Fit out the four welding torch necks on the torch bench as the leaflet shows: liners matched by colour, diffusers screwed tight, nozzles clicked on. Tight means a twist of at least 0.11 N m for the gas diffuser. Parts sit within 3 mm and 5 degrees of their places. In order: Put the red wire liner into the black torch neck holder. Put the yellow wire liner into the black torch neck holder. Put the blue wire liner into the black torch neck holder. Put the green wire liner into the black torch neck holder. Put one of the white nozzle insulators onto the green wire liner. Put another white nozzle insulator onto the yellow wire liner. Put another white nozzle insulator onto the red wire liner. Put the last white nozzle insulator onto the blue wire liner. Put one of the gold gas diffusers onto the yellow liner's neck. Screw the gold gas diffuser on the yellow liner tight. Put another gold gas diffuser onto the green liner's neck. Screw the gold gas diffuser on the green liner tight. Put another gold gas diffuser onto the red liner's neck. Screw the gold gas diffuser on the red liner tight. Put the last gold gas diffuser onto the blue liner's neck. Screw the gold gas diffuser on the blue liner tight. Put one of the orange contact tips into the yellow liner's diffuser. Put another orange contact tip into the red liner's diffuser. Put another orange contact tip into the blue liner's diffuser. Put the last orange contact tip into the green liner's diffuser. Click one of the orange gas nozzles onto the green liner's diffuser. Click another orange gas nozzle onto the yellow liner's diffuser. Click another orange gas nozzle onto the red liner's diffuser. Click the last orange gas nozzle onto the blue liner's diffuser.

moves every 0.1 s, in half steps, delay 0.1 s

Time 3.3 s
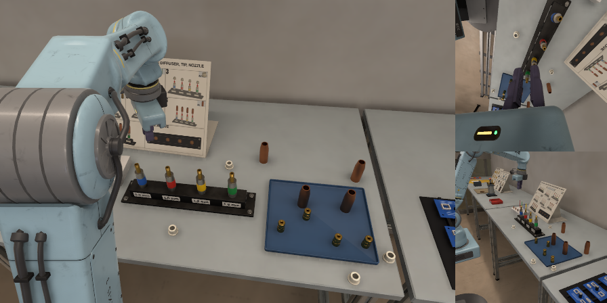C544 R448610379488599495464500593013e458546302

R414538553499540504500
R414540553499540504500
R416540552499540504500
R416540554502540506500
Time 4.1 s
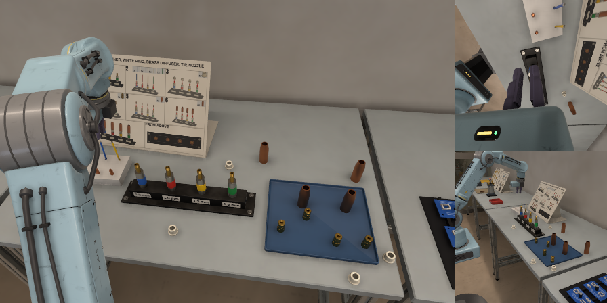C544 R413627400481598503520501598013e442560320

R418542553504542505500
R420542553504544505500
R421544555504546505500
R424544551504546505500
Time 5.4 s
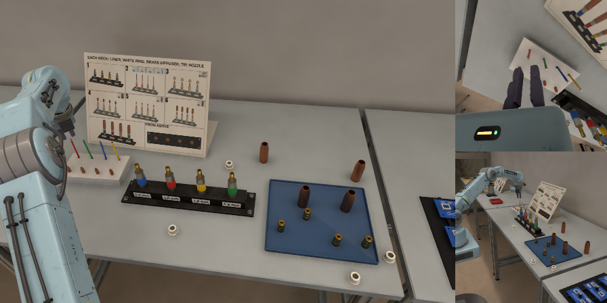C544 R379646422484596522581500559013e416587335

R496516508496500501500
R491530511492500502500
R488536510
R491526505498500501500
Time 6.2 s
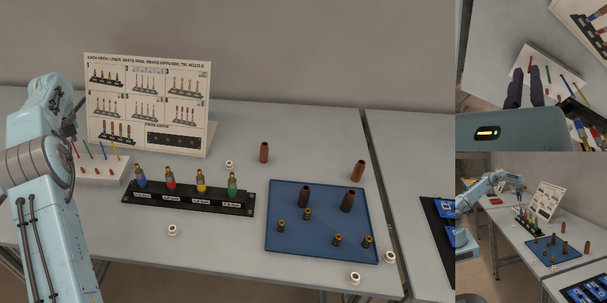C544 R377654424483597519581503559013e415595339

hold
hold
hold
hold
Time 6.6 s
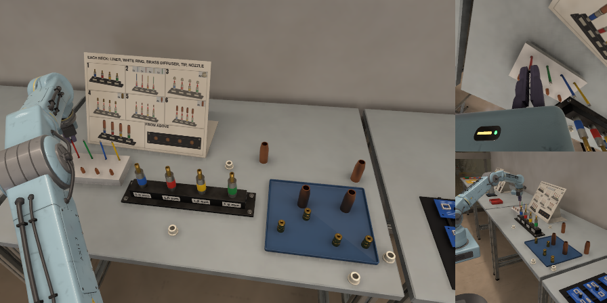C544 R377654424483597519581503559003e415595339

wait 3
R501500502
hold
hold
R502500499
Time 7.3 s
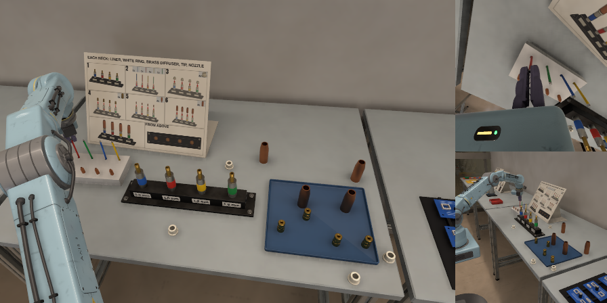C544 R377654424483597519581503559003e415595339

hold
R500496500
R501480502
R501462502
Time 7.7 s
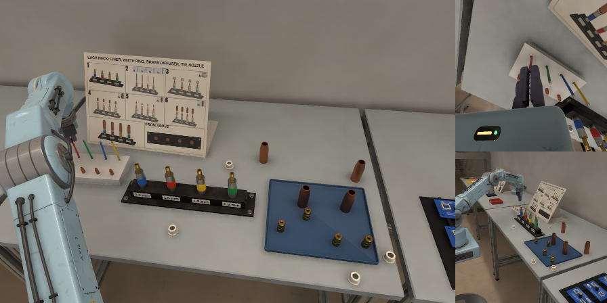C544 R377653424483597519581503559003e415595339

R504444499500502500500
R510432497500506500500
R522416491500510500500
R535406485500514500500
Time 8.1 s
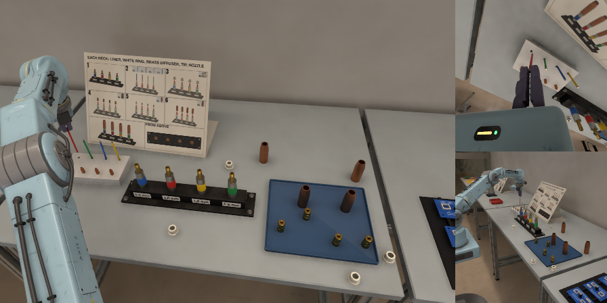C544 R379640424483597519582503557003e416592338

R553410475500516500500
R570424469501518497500
R581438464501520497500
R589448457500522500500
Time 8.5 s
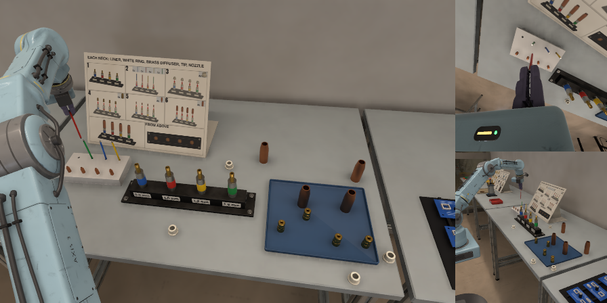C544 R392622418486596522589502546003e421577330

R593460456500522500500e547424443
R595470457499522498500
R597478455499522498500
R601482453502522499500
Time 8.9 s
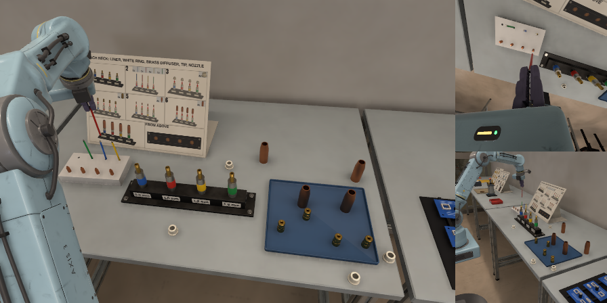C544 R415613407491596525596502528003e432557314

R601488453502522499500
R601496453499522498500
R601504453499522498500
R601508453499524498500
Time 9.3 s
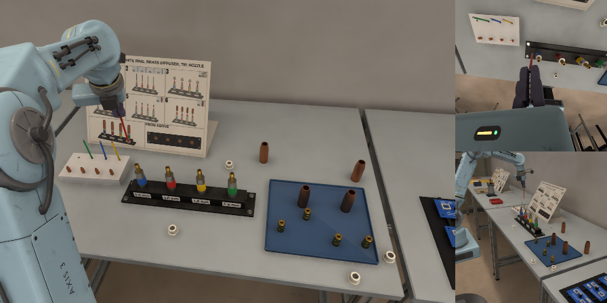C544 R435612398495596527599501514003e438550306

R594518458499524498500
R586526460501524497500
R564528471502520499500
R536526482500514500500
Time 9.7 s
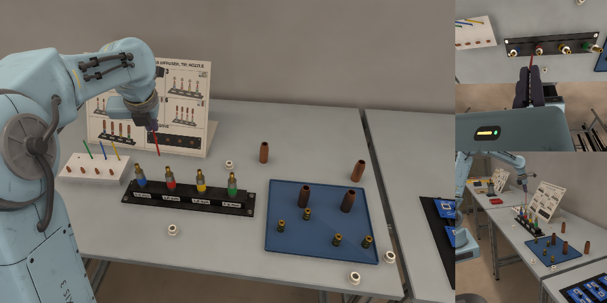C544 R454616389501596528600500496003e444545298

R517518493499508498500
hold
R500500500500500500500
hold
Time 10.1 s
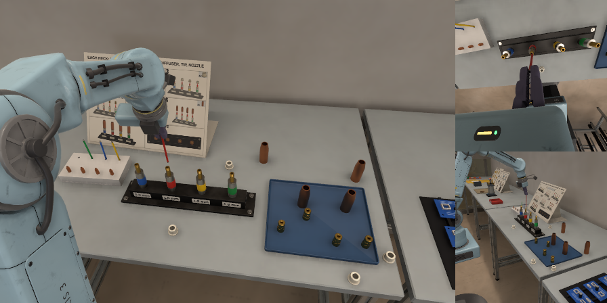C544 R457619387503596528600500491003e445545297

hold
R497508497
R495516497
R496520499
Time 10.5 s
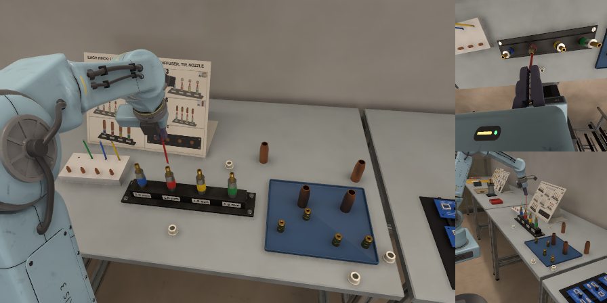C544 R457621387502596528600500491003e445545297

R497520499
R499528498
R500540500
R501552502
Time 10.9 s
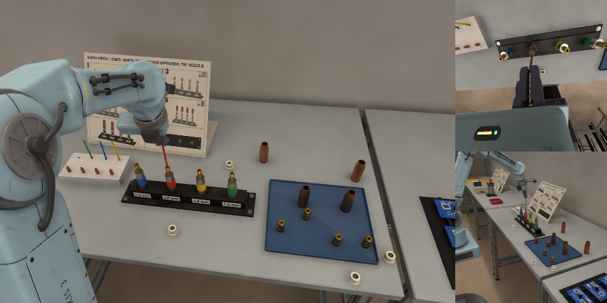C544 R457626387502596528600500492003e444545298

R500558500
R501562497
R502560499
R502548499
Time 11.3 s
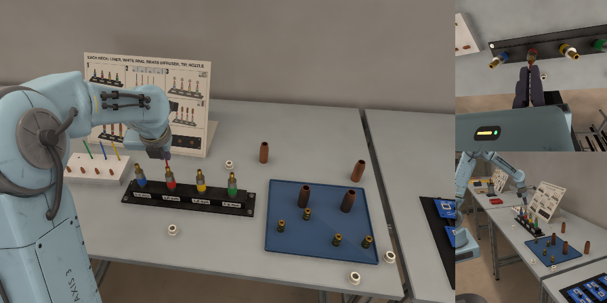C544 R457639387502596528600500492003e443548303

R502534499e490510516
R502518499
hold
hold
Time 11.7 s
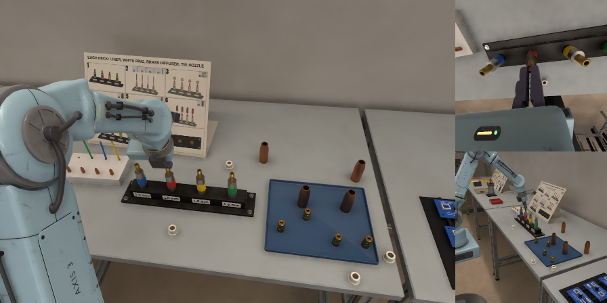C544 R456645387502596528600500492003e442550307

R502498499500500500514
R502498499500500500506
hold
hold
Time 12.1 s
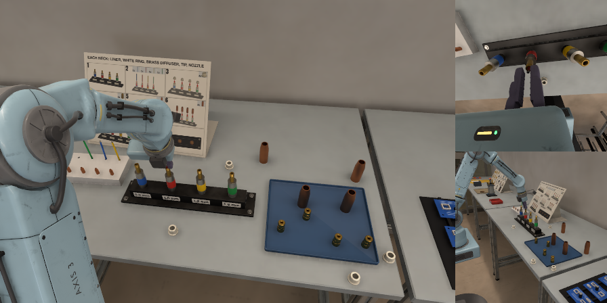C544 R457645387502596528600501492012e442550307

R500498500
R503484501
R499468504
R473466519
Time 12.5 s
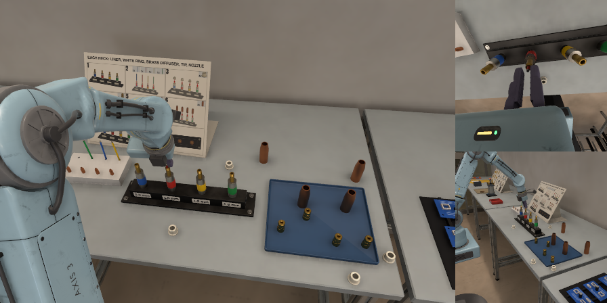C544 R457643387502596528600500492012e442550306

R443474537
R423488550e442528523
R420498553e424540531
R413504555e416548533
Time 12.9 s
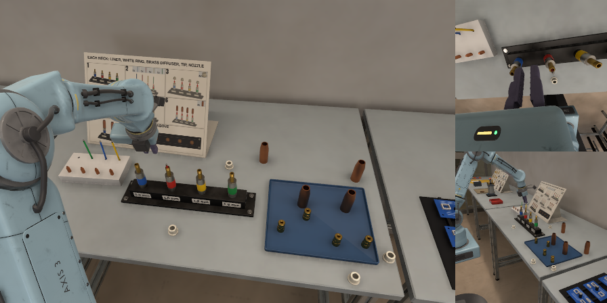C544 R445638395502596527600500492012e435552308

R414508554e429550533
R416512554e435554533
R416516554
R422520550e448560533
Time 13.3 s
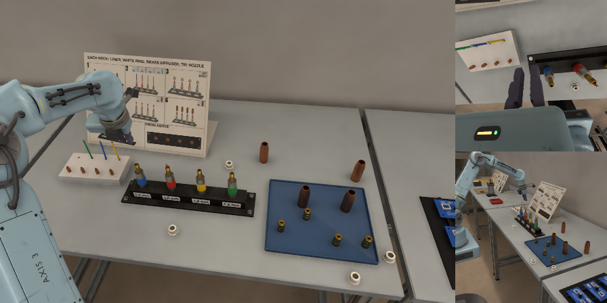C544 R426640407502596527600500492012e419564316

R430522545e451562532
R450524533
R471522520
R488512510
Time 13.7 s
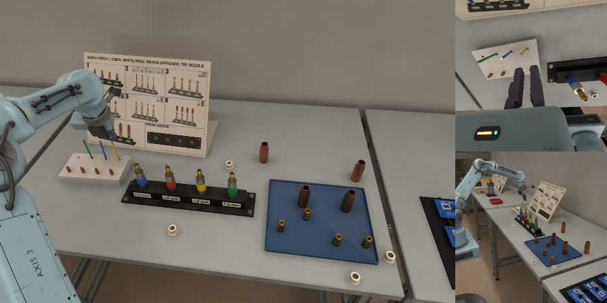C544 R412645416502596527600500492012e409576322

hold
hold
hold
R497510505497500497500
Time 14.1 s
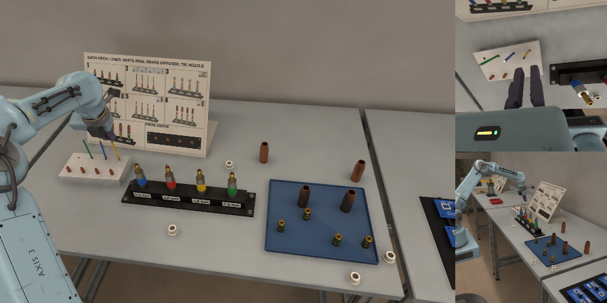C544 R412646416502596528600500492012e409578323

R495522510494500495500
R492530515492500496500
R494530513494500495500
R495526510
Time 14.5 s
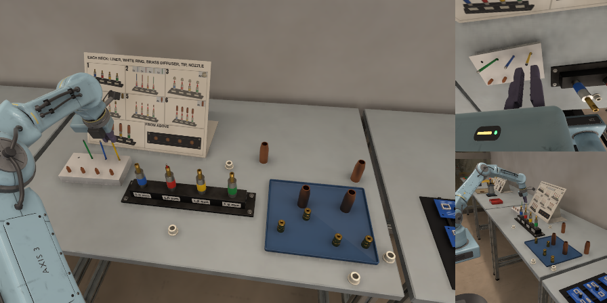C544 R410650419505597524600497492012e408582327

R495520506
hold
hold
hold
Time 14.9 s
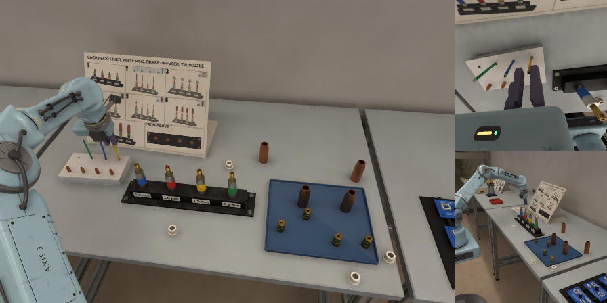C544 R410654420506597523600496492012e407586329

R500500500500500500488
hold
hold
hold
hold
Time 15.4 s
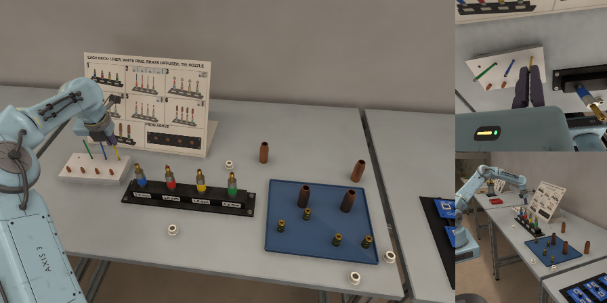C544 R410654420506597523600496492003e407586329

hold
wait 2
R500482500
R501464502
R506452498
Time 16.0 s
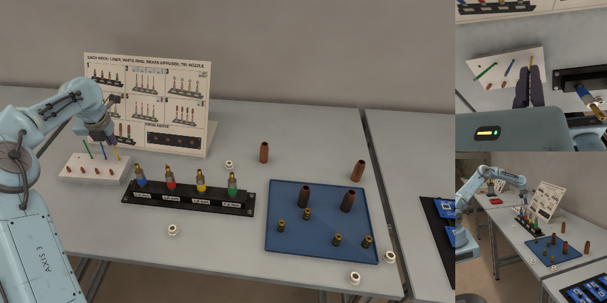C544 R410652420506597523600496492003e407586329

R517452493
R541452478501502502500
R566452464
R576458457
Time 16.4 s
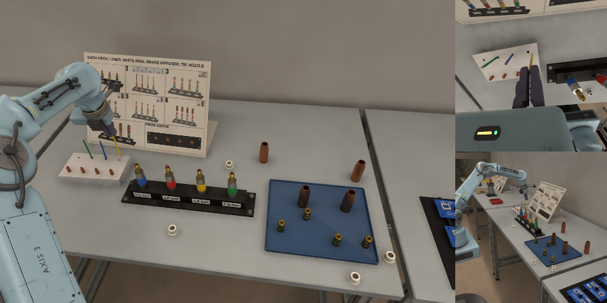C544 R414642418505597523600497491003e410579326

R582460455502502499500
R581464457
R584464454
R584468454501502502500
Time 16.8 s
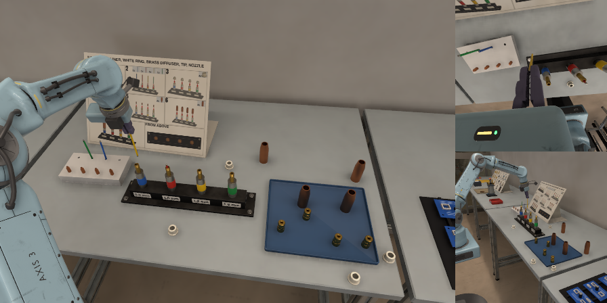C544 R432633408505597525599497490003e417566317

R586466454
R584468454
R583472457502502499500
R587472456503502501500
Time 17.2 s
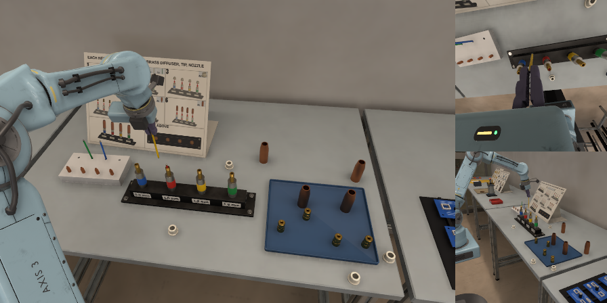C544 R450626398504597525599498489003e427556310

R584474454
R583480457
R573486460502502499500
R555494470503502501500
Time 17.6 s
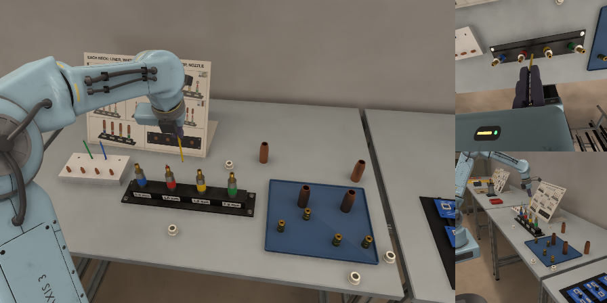C544 R469621388504596526599499489003e436549303

R536502480
R518504492
hold
R500500500
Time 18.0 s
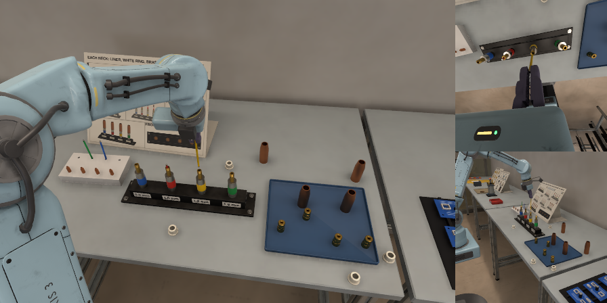C544 R478620384503596527599500488003e441547300

hold
R500502500
R498506501
R497512499
R497516499
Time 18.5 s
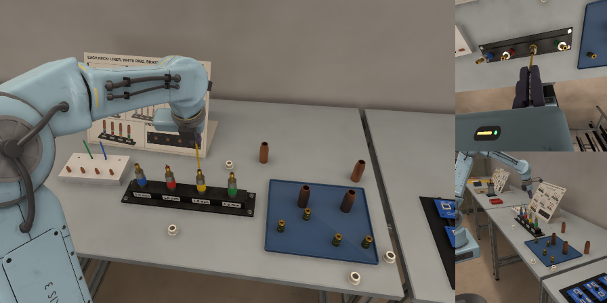C544 R478621384503596527599500488003e441547301

R500518500
R500528500
R500542500
R500552500
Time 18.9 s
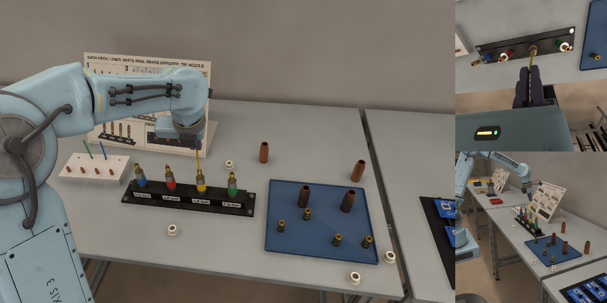C544 R477627384503596527599500488003e440548302

R502558499
R502560499
R500558500499500498500
R499546498
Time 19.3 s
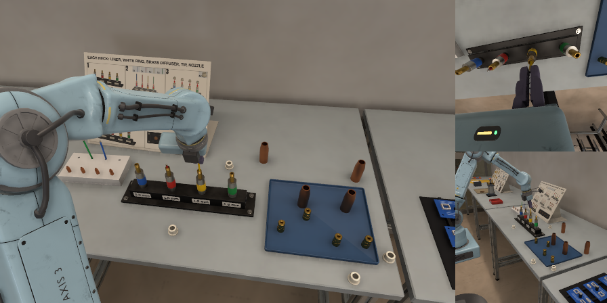C544 R477639384503596527599500488003e440551307

R499530498
R501514497
R502506499
hold
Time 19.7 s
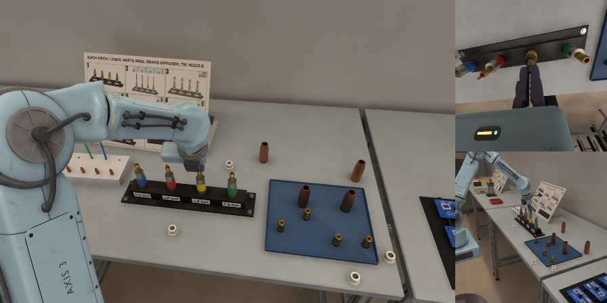C544 R477645384504596527599499488003e440553311

hold
R502500499500502500514
R502500499500502500506
hold
hold
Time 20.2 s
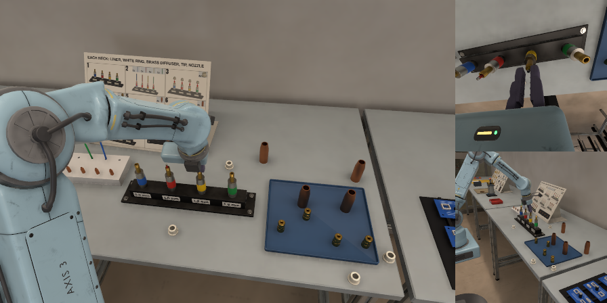C544 R478645383504596527599499487012e440553311

R500490500
R501472502
R480464510500498500500
R445472526500496500500
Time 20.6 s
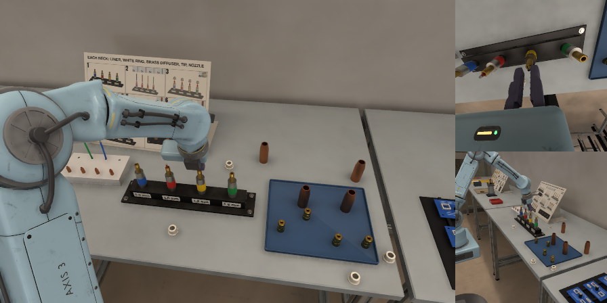C544 R478642384504596527599499487012e440552309

R415484537500496500500
R404492541500496500500e458514507
R399498545
R401502544500496500500
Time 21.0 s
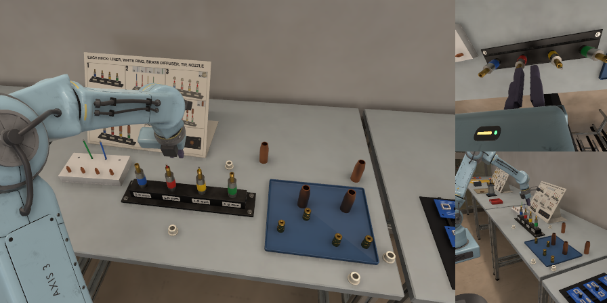C544 R462638391503596527600499490012e432554309

R401504544
R401504544501496502500
R401508544
R399510545500496500500
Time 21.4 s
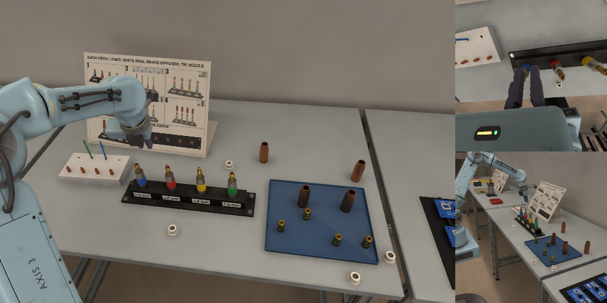C544 R437639402502596527600500493012e418562314

R399510545
R401512544500496500500
R405516543501496502500
R410520541
